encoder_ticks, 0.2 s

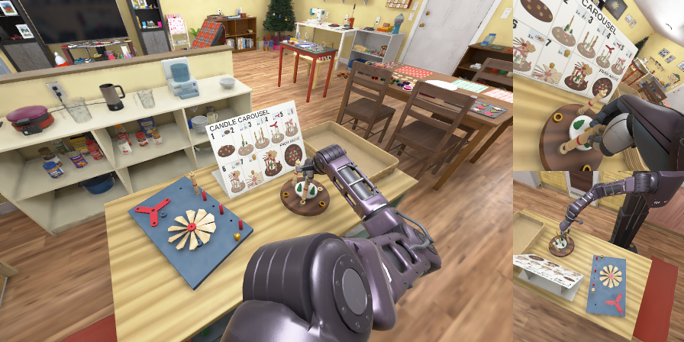R joints -48 36 69 98 43 -66 25, 129 -645 164, 1 0 -100, 42 -91 1, 9, tips 12 28 104, 20 50 105, 4 50 105, -8 36 47, -18 35 43. Torso joints 826. Base. Head -66 42. Camera 82 -80 693, 30 -68 -67, -92 -40 0
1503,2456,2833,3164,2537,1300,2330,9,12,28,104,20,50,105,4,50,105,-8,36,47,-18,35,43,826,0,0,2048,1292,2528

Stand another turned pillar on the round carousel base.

1508,2447,2831,3163,2536,1313,2326,0,14,45,98,18,42,102,4,42,101,-9,35,47,-18,34,43,826,0,0,2048,1292,2528
